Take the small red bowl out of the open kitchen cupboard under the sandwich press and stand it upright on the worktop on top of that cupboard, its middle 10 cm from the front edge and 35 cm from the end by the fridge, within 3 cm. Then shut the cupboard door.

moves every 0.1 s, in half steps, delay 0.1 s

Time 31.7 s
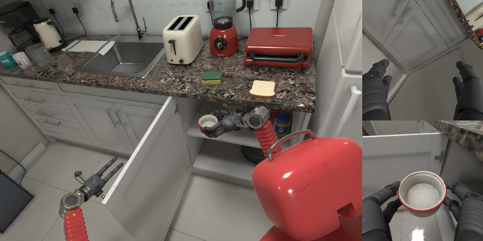C543 R503688436422546542547499588081t518451647i518548647m482546647r482454646e579723366 L384705398530539587573432505126t518574647i518426647m482426647r482574647e411685277

R501452499e503450492 L501452499e508454506
R501452499e502450493 L501452499e508454506
R500454497e502452493 L501454499e508456506
R501454499e502452493 L501456499e510458508
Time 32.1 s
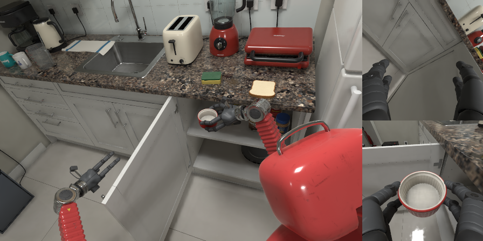C543 R503678436422546542547499588081t518451647i518548647m482546647r482454646e580712365 L384695398530538587573432505126t518574647i518426647m482426647r482574647e413675279

R501454499e502450493 L500454497e510456508
R501454499e503450492 L500454497e510454508
R500454497e502450493 L501454499497500500500e508452509
R501454499e503452494 L500456500e508454509
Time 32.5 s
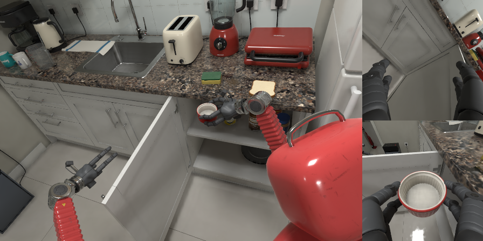C543 R503668436422546542547499588081t518451647i518548647m482546647r482454646e580699363 L384686398530539587573432505126t518574647i518426647m482426647r482574647e415664280

R501454499e502450496 L500452500e508456506
R501456499e502452496 L501456499e508458506
R500456497e500454494 L500458497e508458506
R501456499500500500500e500452494 L500458497e508456506
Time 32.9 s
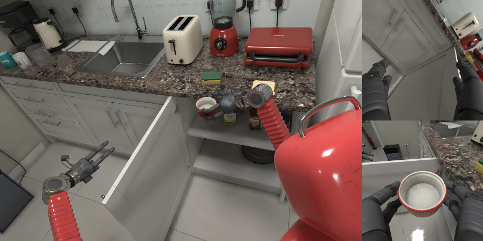C543 R503661436422546542547499588081t518451647i518548647m482546647r482454646e581692362 L384678398530540587573432506126t518574647i518426647m482426647r482574647e416657282

R501458499e500452494 L501458499e508456506
R501458499500500500500e502452493 L501458499e508456506
R501464499e502456490 L501464499e510458508
R501472499e502464490 L500474497e510464508
